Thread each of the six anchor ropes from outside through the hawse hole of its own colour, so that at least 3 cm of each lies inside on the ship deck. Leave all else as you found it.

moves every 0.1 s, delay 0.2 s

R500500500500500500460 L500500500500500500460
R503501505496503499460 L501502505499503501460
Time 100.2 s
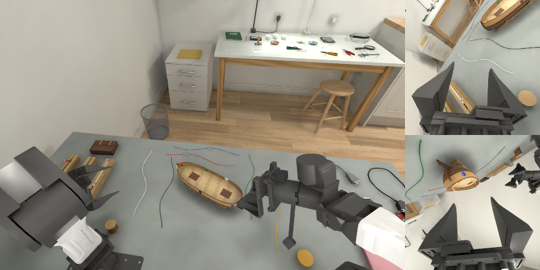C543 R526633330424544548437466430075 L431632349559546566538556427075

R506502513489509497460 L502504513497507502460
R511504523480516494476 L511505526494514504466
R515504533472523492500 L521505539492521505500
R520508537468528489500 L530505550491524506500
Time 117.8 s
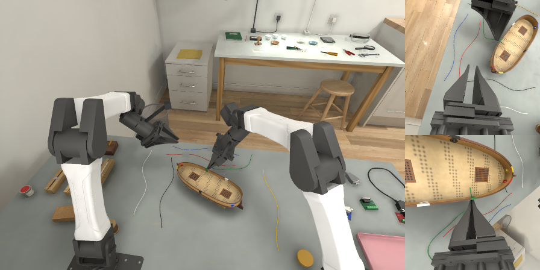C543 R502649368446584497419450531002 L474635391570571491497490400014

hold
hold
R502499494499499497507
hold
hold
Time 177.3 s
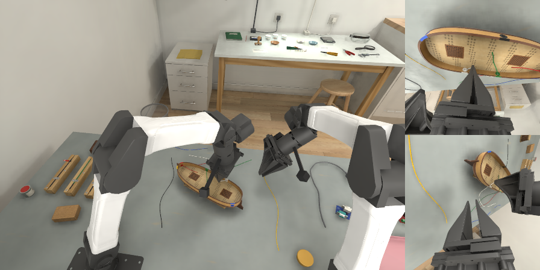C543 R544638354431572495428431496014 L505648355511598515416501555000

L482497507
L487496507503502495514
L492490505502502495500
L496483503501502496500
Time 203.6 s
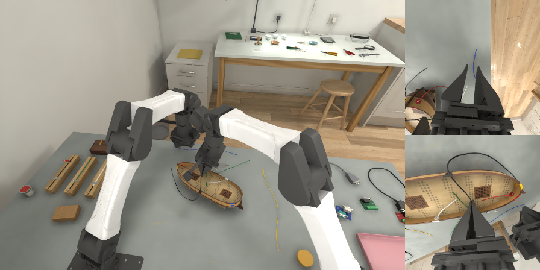C543 R498650362487598511411483543008 L469659405501600495543504590020

R502505498
hold
hold
R501504498
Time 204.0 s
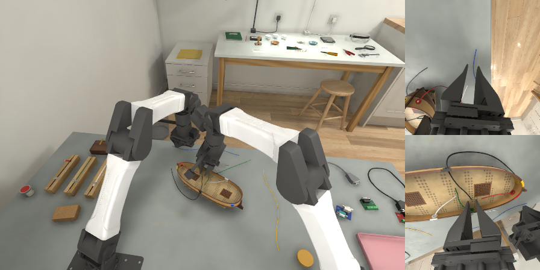C543 R498649363487599511411483542014 L469659406501600495543504590020

R501501498
R501495498
R501487498
R502483498
R503484497
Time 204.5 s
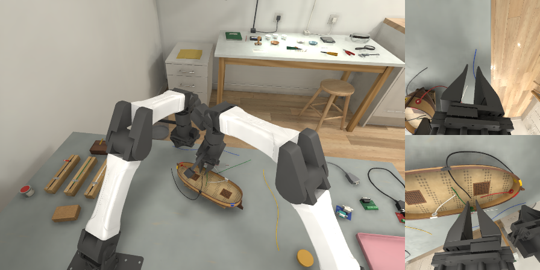C543 R498646363486598512411483542014 L469659406501600495543504590020

R505491495
R506500493
hold
hold
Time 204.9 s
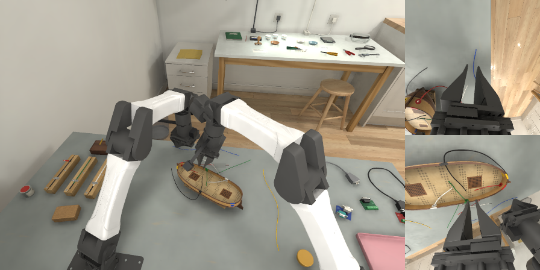C543 R498640364486598513411482542014 L469659406501600495543504590020

hold
R502507498495499499500 L506501501501504498500
L512497506505510497500
L514500507506512497500
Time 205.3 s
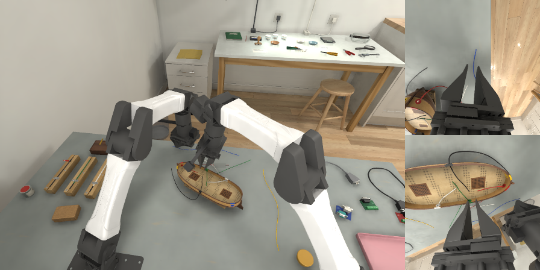C543 R498641363487599511411484542014 L469659405501600496543503590020

L513503508506512497500
L513504507506510497500
R502506498 L512502508
L511499508
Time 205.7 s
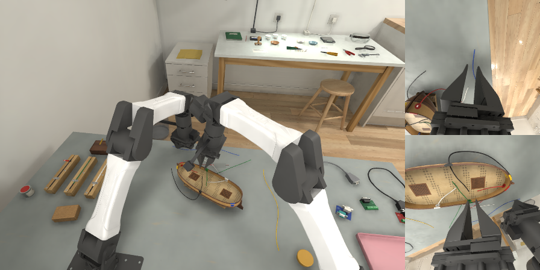C543 R498641363487599511411484542014 L470662405501600496550503587020

L509497508
hold
hold
hold
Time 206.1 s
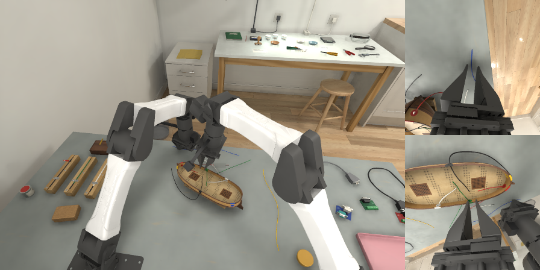C543 R498641363487599510411484542014 L471663406502600498552501585020

hold
L499497500499501500500
L494497497496500502500
L492484498497500501500
L493472499500500500500
L495478502503500498500
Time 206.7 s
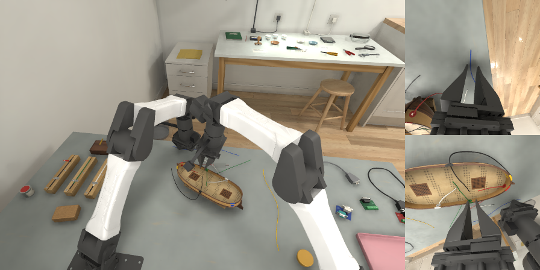C543 R498641363487599510411484542014 L471662407502600497552501586020

L496493503
L495513501501500499500
L495529498498500501500
L496531499498501501500
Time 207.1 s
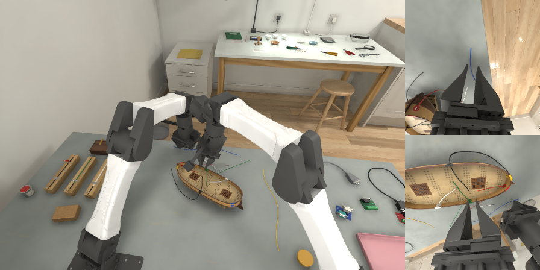C543 R498641363487599510411484542014 L470663406501600496551503586020

L498525503499501500500
L498525504
hold
hold
L498525504499501500486
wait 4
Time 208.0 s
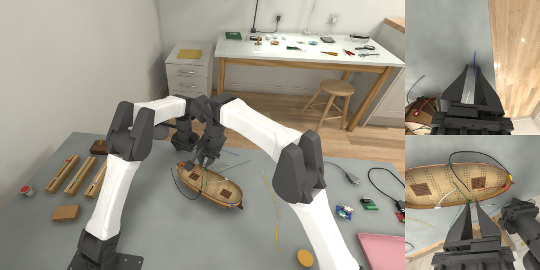C543 R498641363487599510411484542014 L469664405501600495551504586018

L502525510502501498497
hold
L503525512503501497506
L504515513504501497500
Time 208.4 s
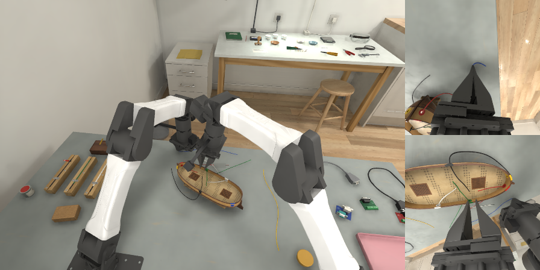C543 R498641363487599510411484542014 L468664403499600492551507586000

L506498512505500498500
L507489513506500498500
L507486513507500498500
L508481510
L510476504505498497500
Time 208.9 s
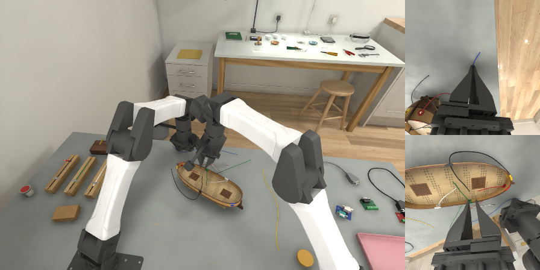C543 R498641363487599510411484542014 L469663404499600494552505586002

L511470500
L511463499
L510457497
L507452495
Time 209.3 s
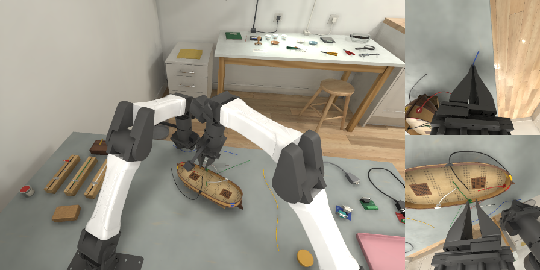C543 R498641363487599510411484542014 L471661405500600496551504586002

L504452494
L502455494
L501463493
hold
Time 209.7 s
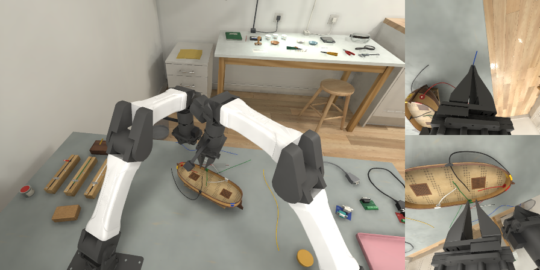C543 R498641363487599510411484542014 L472652405501600498550501586002

hold
hold
hold
hold
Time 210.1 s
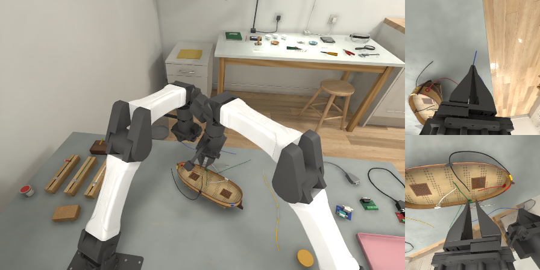C543 R498641363487599510411484542014 L471651404500600496550503586002

R508499503498497504500 L501478500507499498500
R516492507499494508500 L498472500512498498500
R531491511497490513500 L492459491518498496500
R545489513496485518500 L487447480522498494500
R552482509497481525500 L485439471526499492500
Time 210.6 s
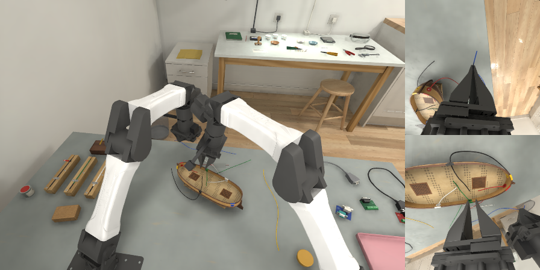C543 R500642363486599508410484541014 L470649403501600498550501587002

R554477501498477530500 L485435466528499491500
R549477484500474534500 L485437463529499491500
R541478469501472538500 L483444459527499491500
R533479456503473540500 L481451455524499492500
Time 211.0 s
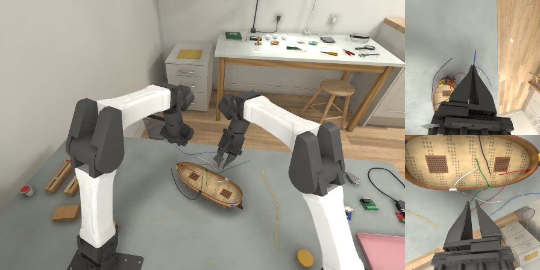C543 R519643366471596496410474535014 L464634391507598516549482585002

R527479451504476542500 L480457450520499493500
R519480454507480541500 L482465442515501496500
R514483461509485538500 L485474434510504498500
R508485472511490531500 L491482427506509500500
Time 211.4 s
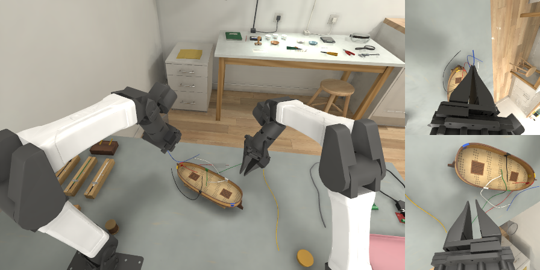C543 R534641351442579481419446520014 L457618374517590539547458577002

R504487482511493524500 L497487422502515502500
R500488492511496517500 L505492422500520504500
L512496426499525505500
R498491502 L520505431498528508500
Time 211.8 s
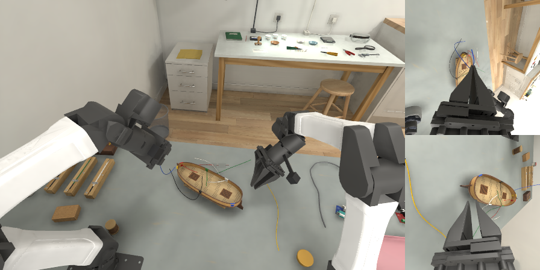C543 R537639342428566478431430514014 L458610356527585545554448566002

L527511437497530510500
L537517447497529511500
L546520458499527511500
L554522465499524510500
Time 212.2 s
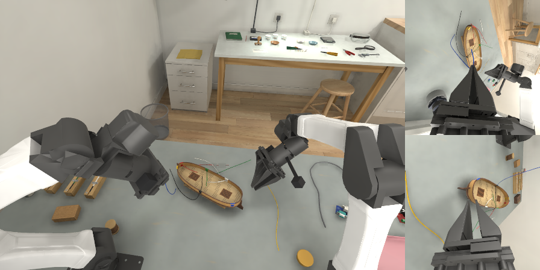C543 R536638342425563479434425511014 L468610335539586533575449542002

R500494502 L561524467500523510500
L567528470500520510500
L569532475501517511500
L570536480501514512500
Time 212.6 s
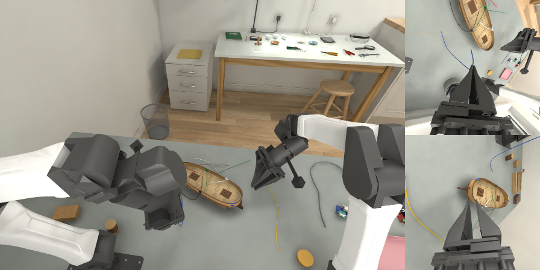C543 R536638342425563479434425510014 L484619321532593520592464518002

L569539486502510512500
L559543496501506516500
L548546505501502521500
L541546513500501522500
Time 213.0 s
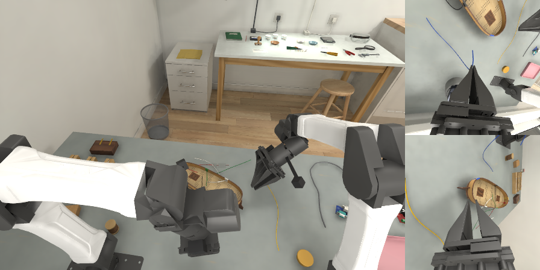C543 R536638342425563479434425510014 L501632316515597518598483508002

L536544519500502520500
L530535521500502513500
L525525520500502506500
L518513518500502501500
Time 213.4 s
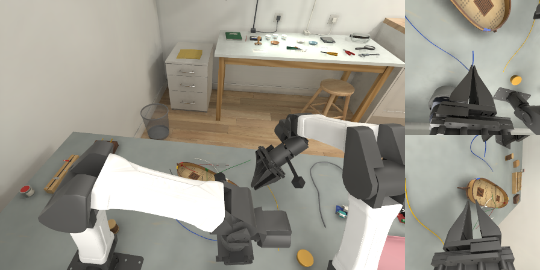C543 R536638342425563479435425510014 L514646320497598519600502507002

L514505515
L512501511
hold
hold
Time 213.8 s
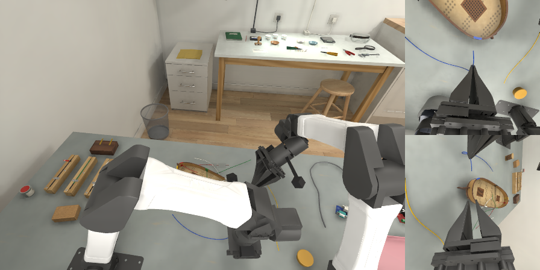C543 R536638342425563479435425510014 L516649323494598519600505507002

hold
L508498501503504497500
L505495499505506496500
L505495499509509495500
L502496501512511496500
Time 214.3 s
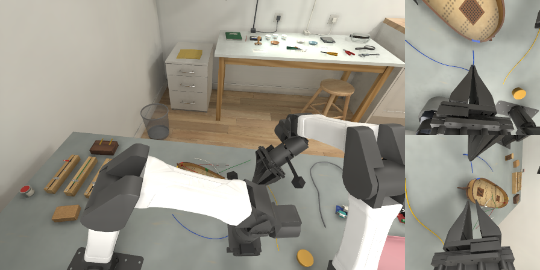C543 R536638342425563479435425510014 L517649323495598519600504505002

L502494502514513495500
L505491505516513494500
L507490507517514493500
L508489507517513493500
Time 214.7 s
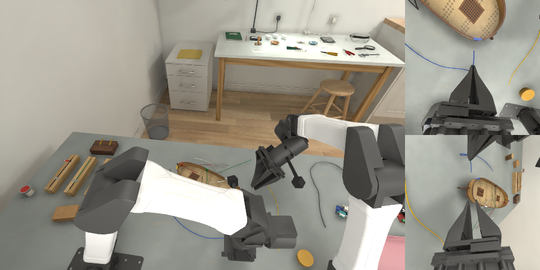C543 R536638342425563479435425510014 L515651323497595530600504495002

L508490506515512494500
L508489506512509494500
L508489505509507494500
hold
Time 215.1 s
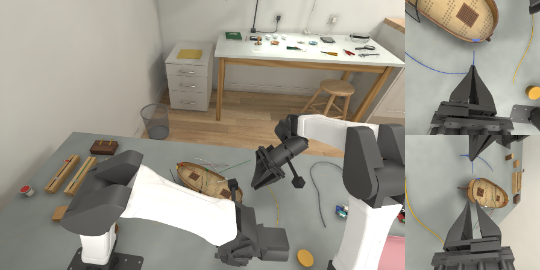C543 R536638342425563479435425510014 L515651324502592540599504486002

hold
hold
hold
L502493507503501498500
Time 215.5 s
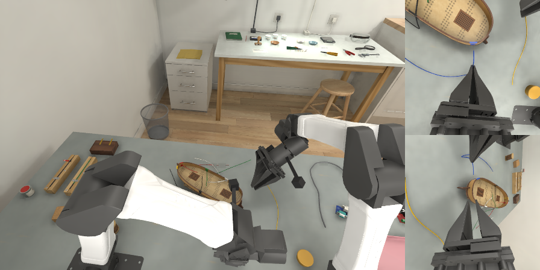C543 R536638342425563479435425510014 L515650325504590543599503484002

L500494513503499500500
L499494514
hold
hold
hold
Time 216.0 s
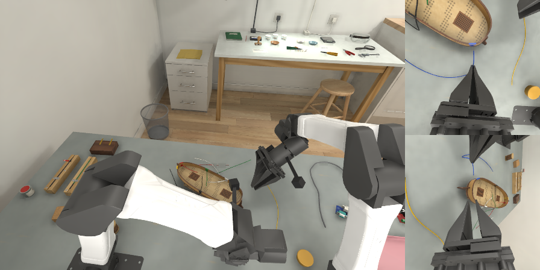C543 R536638342425563479435425510014 L515650327503590543599504485002

hold
L501496504501501500500
L502497504
L501497505
L501497506
L500496507
L500496507500501500500
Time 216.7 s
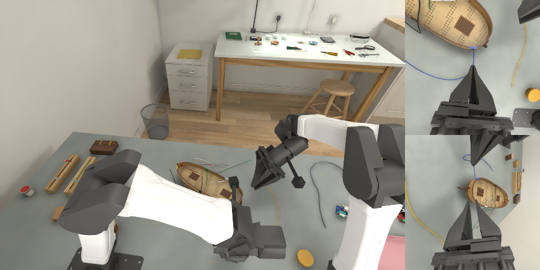C543 R536638342425563479435425510014 L515650328502590544599505485002

L500496507
L500496507500501500500
hold
hold
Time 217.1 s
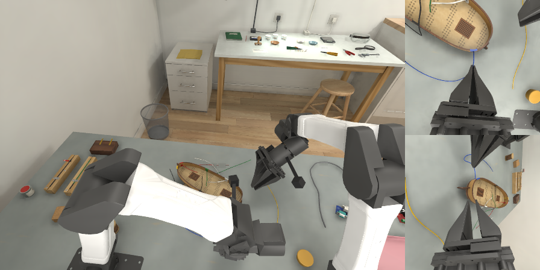C543 R536638342425563479435425510014 L515650329502590544599505485002

hold
L501496503
L501497503500501500500
L500500505497503501500
L500504507494506503500
L500505510493508505500
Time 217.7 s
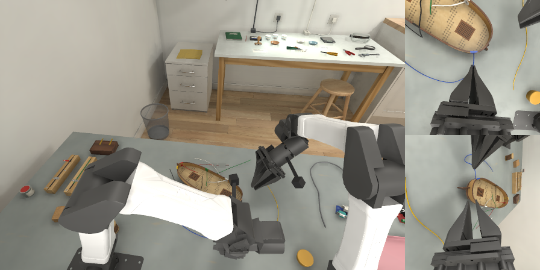C543 R536638342425563479435425510014 L515650329501590544599506484002

L501504511494510506500
L504498509500512506500
L506492506505512505500
L506491504506510504500
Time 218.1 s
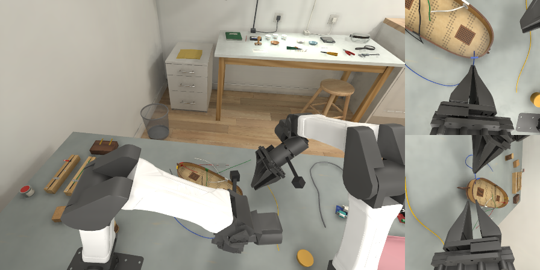C543 R536638342425563479435425510014 L514651333499591540597510479002

hold
hold
hold
hold
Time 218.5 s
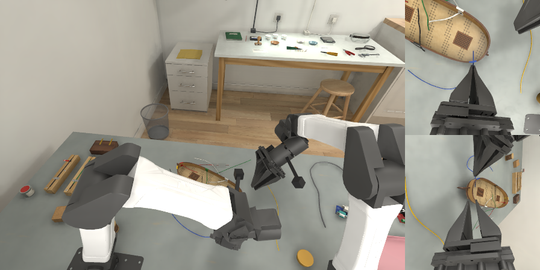C543 R536638342425563479435425510014 L515651333499590543595514472002

hold
L502495501502502500506
hold
hold
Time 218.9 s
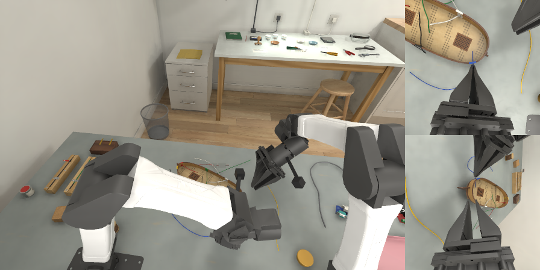C543 R536638342425563479435425510014 L515650334499590544595515472005

hold
L502494501
L500487500502499498500
L499480498502497497500
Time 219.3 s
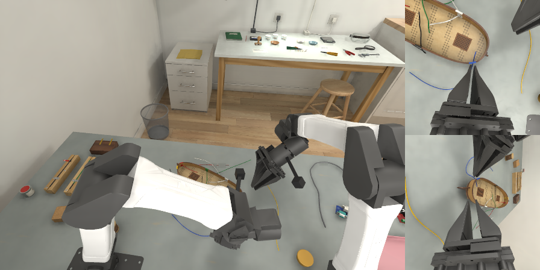C543 R536638342425563479435425510014 L515650334499590544595515471006

L499473498502496496500
L500467497
L500465497
L499467498
L497474498
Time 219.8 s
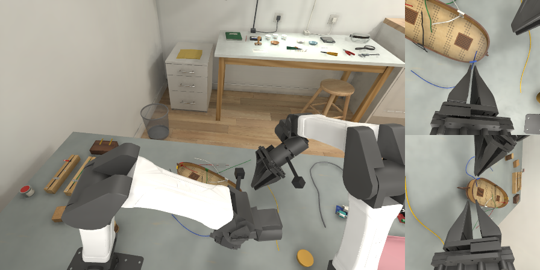C543 R536638342425563479435425510014 L515647333499590544595514474006

hold
hold
hold
R504502496503502496506 L498495502497495499512
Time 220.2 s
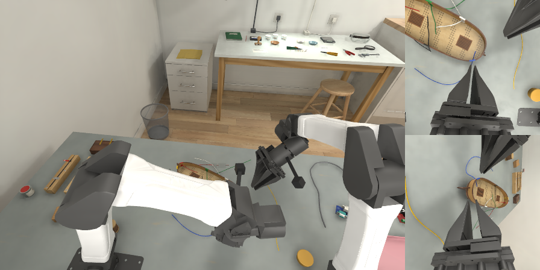C543 R536638342425563479435425510014 L514644333499590544596514474006

R509510489502503489500 L498503504491491499500
R515517478502505478500 L498504506485485497500
R521523470502507468500 L499505506478480494500
R525527464504508460500 L499506506474477493500
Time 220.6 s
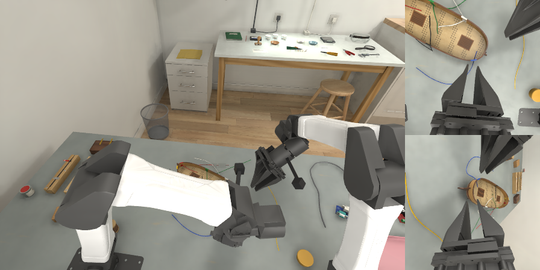C543 R537640340426565480433427511020 L514643333498591542596513477018

R526530460505509455500 L498507502471475492500
R528534459507510453500 L498506499470475492500
R530536461509511453500 L499506497468475492500
R531533466511511456500 L500506496468475492500
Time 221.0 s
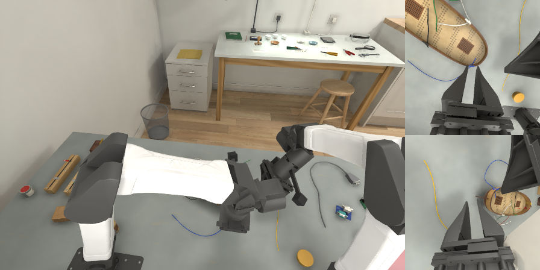C543 R542646327449584482414451514020 L515643338500597523600501496018

R530529473513510461500 L501506496467474491500
R525522485513509469500 L501507496468475491500
R520515495512508478500 L502506495469476492500
R514510503510506486500 L503505494472479493500
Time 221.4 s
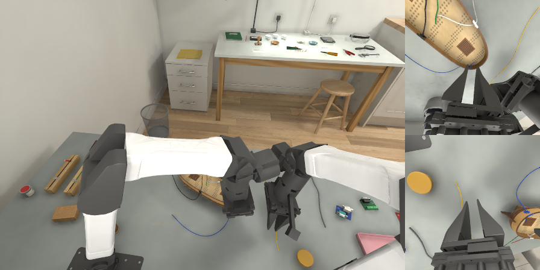C543 R548654312484598488402486515020 L515643340508600498598493520018

L505503494477483494500
R505503507507503495500
hold
L502502493492496500500
